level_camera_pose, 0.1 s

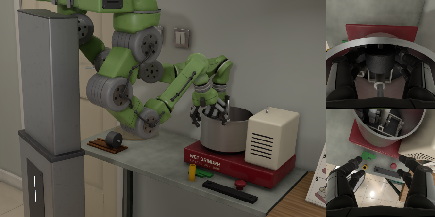R 200 537 1592, 29 91 30, 94 -20 -28, 83, tips 18 -50 147, 18 49 147, -18 50 147, -18 -50 147. L 244 618 1789, -3 100 2, 58 1 82, 64, tips 19 39 146, 18 -41 146, -18 -41 146, -18 39 146. Base. Camera 784, 1 30 95, 100 -3 0
R550634648529591530594480472083t500500500i500500500m500500500r500500500 L561654697497600502558501582064t500500500i500500500m500500500r500500500 B500500500

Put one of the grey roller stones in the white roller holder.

R550634648529591530594479472084 L561657697497600502559500581049t500462487i500554478m500554478r500447477
